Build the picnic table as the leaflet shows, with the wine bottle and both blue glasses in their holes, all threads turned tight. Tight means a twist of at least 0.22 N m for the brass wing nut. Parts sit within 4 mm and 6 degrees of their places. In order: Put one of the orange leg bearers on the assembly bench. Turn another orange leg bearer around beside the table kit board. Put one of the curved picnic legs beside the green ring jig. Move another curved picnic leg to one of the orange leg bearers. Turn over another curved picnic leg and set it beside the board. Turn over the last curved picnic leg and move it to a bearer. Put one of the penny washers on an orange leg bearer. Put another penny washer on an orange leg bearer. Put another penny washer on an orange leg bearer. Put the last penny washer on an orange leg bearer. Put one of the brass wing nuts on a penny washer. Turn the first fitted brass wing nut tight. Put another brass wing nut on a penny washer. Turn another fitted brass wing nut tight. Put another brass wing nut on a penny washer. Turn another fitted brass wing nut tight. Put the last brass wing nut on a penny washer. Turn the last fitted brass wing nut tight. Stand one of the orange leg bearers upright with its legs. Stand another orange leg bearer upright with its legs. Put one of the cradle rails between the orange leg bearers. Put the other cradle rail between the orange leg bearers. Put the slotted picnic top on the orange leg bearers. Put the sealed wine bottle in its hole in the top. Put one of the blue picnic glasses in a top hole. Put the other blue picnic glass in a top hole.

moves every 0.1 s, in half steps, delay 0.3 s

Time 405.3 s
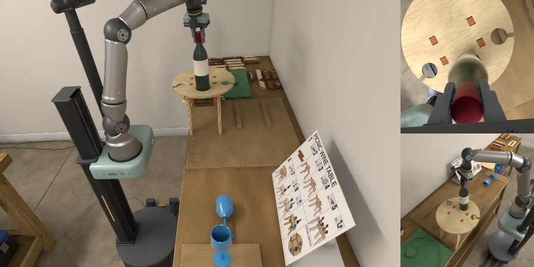C538 R490607565506599515592500462029e417571502

R500496500
R498516499
R497536498
R497544498
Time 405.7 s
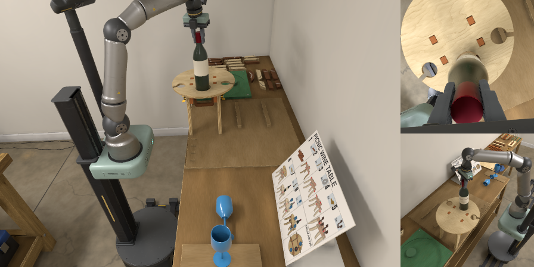C538 R490607564506599515592500461029e416570502

R498544499
R498544499
R498542499
R498534499
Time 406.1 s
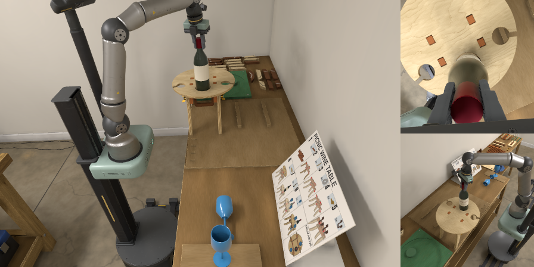C538 R490615564507599515592500461029e415570501

R498524499
R499514497
R499506497
R498502499
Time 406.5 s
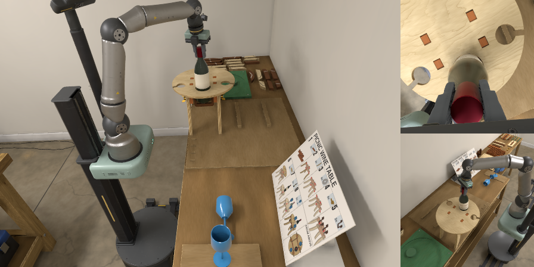C538 R490626565507599515592500462029e414570501

R498500499
R498498499
hold
hold
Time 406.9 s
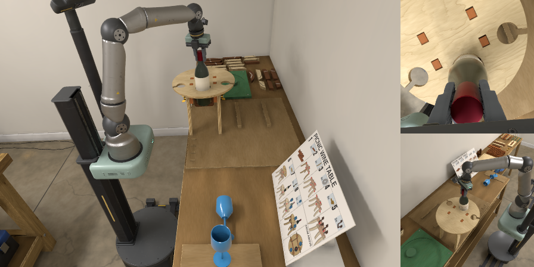C538 R490630564506599515592500461029e414570501

R500494500
hold
hold
hold
